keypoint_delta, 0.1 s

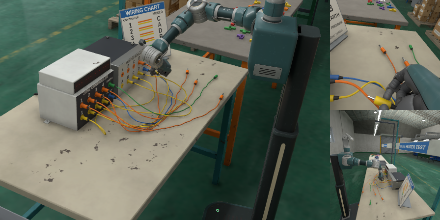R 32 1003 1939, -23 90 36, 79 -4 61, 1, tips 18 34 106, 18 56 108, 6 45 62, -10 43 56, -22 42 51. Base. Camera 1948, 4 53 85, 100 -7 0

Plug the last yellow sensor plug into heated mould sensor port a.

R462507465491500485480501485t501510495i502490494m500500500r500500500l500500500 B500500500
